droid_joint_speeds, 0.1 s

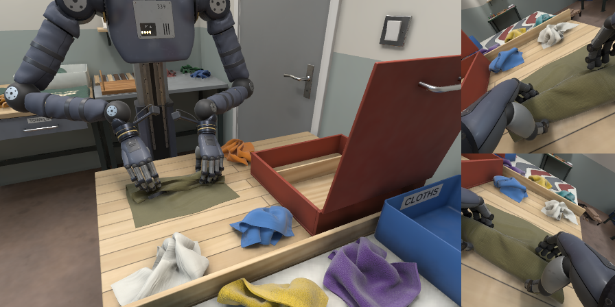R joints 10 40 -54 116 1 -57 71, 415 -108 841, 4 25 -97, 100 0 4, 58, tips 15 11 125, 21 84 125, 4 84 125, -13 84 121, -28 86 109. L joints 5 22 -48 107 -6 -60 62, 423 38 818, 3 -25 -97, -100 0 -3, 36, tips 16 -22 124, 21 -73 124, 4 -73 124, -12 -73 121, -28 -75 109. Torso joints 809. Base. Camera 1165 -195 1304, -81 37 -46, 41 91 1

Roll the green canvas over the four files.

[0.08, 0.05, -0.05, 0.08, 0.05, -0.08, 0.04, 0.39, 0.000, 0.000, 0.000, 0.000, 0.000, 0.000, 0.000, 0.000, 0.000, 0.000, 0.000, 0.000, 0.000, 0.000, 0.000, 0.00, 0.00, 0.00, -0.01, 0.00, 0.01, 0.00, 0.81, -0.001, -0.012, 0.002, 0.000, 0.000, 0.000, 0.000, 0.000, 0.000, 0.000, 0.010, 0.000, 0.000, 0.010, 0.000, 0.002, 0.000, 0.000, 0.00]
